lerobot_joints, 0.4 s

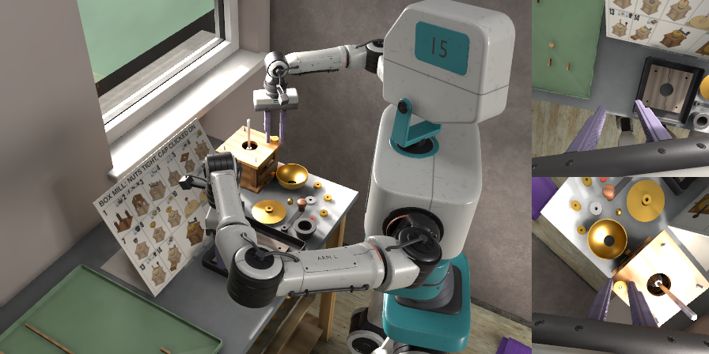R joints 88 69 -90 93 -91 88 -86, 463 -418 129, 0 0 -100, 94 34 0, 31. L joints 104 35 -98 102 -79 88 68, 450 139 197, 0 0 -100, 5 -100 0, 61. Torso joints 376. Base. Camera 140 1009 1215, 18 -74 -65, -97 -24 0
{"right_j1.pos": 88.2, "right_j2.pos": 68.9, "right_j3.pos": -89.9, "right_j4.pos": 93.2, "right_j5.pos": -90.8, "right_j6.pos": 88.2, "right_j7.pos": -85.6, "right_grip.pos": 25, "left_j1.pos": 104.1, "left_j2.pos": 35.3, "left_j3.pos": -97.8, "left_j4.pos": 101.6, "left_j5.pos": -78.6, "left_j6.pos": 88.0, "left_j7.pos": 68.4, "left_grip.pos": 47, "t1.pos": 375.9, "forward.pos": 0.0, "left.pos": 0.0, "turn_left.pos": 0.0}

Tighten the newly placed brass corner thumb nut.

{"right_j1.pos": 87.7, "right_j2.pos": 69.0, "right_j3.pos": -89.2, "right_j4.pos": 93.3, "right_j5.pos": -91.2, "right_j6.pos": 88.4, "right_j7.pos": -141.3, "right_grip.pos": 25, "left_j1.pos": 104.1, "left_j2.pos": 35.3, "left_j3.pos": -97.8, "left_j4.pos": 101.6, "left_j5.pos": -78.6, "left_j6.pos": 88.0, "left_j7.pos": 68.4, "left_grip.pos": 48, "t1.pos": 375.9, "forward.pos": 0.0, "left.pos": 0.0, "turn_left.pos": 0.0}
